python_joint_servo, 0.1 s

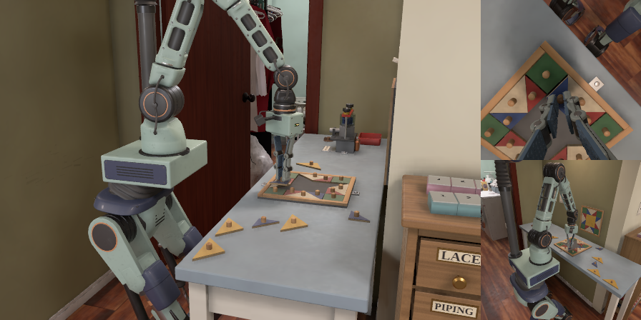R joints -8 15 6 130 -2 35 -44, 371 83 54, 0 0 -100, -86 51 1, 12. Torso joints 337. Base. Camera 668 -1214 461, -30 92 -27, 95 31 0
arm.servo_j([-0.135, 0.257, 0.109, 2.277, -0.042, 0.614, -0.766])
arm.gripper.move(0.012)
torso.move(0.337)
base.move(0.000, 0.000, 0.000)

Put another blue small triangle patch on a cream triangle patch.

arm.servo_j([-0.136, 0.261, 0.108, 2.276, -0.043, 0.610, -0.763])
arm.gripper.move(0.000)
